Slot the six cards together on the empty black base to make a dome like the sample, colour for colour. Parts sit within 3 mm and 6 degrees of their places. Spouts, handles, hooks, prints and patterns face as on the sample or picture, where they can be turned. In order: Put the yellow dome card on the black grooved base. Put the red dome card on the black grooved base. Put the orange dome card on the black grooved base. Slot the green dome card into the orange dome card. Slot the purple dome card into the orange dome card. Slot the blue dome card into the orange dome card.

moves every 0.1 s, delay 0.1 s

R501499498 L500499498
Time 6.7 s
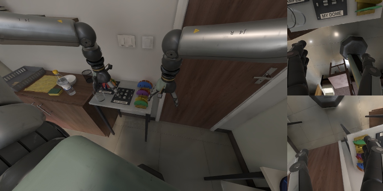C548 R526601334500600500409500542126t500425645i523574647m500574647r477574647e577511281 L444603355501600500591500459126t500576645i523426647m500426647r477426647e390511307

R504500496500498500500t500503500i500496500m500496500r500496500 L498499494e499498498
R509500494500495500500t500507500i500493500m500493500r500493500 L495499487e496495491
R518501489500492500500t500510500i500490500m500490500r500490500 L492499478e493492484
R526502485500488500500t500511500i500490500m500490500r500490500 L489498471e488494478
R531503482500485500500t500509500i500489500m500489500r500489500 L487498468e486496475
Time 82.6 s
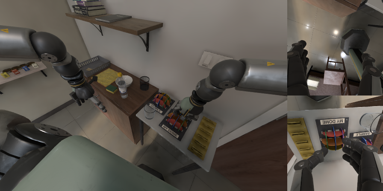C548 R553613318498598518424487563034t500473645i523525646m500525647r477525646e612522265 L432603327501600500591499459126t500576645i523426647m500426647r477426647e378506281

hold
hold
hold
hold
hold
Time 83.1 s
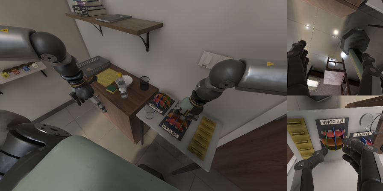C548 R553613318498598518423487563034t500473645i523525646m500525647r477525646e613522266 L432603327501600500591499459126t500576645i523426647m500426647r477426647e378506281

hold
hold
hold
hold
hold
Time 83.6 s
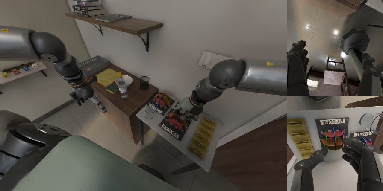C548 R553613318498598518423487563034t500473645i523525646m500525647r477525646e613522266 L432603327501600500591499459126t500576645i523426647m500426647r477426647e378506281

done
